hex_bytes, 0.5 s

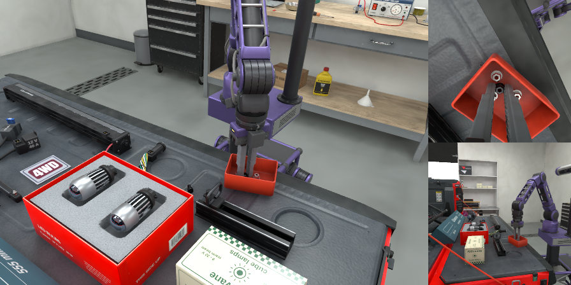R 91 484 604, 0 100 0, 92 0 38, 13. Camera 1376, 2 55 83, 100 -3 0

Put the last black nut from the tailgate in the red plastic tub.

7FC800824800800800A60
